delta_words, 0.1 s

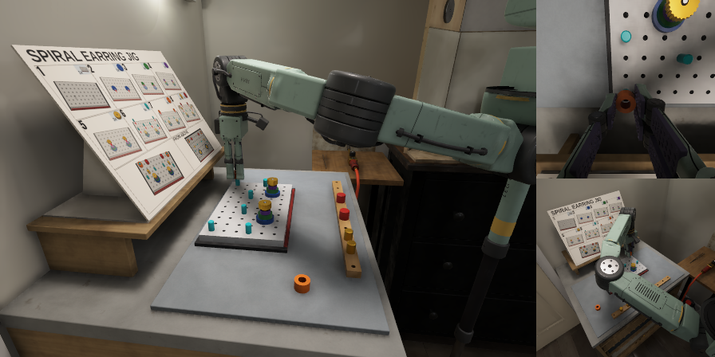R -85 272 722, 0 100 0, -14 0 -99, 22. Base. Camera 345, 0 38 92, 100 1 0

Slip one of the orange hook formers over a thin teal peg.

R right 1 down 4 near 1 close 22 B500500500
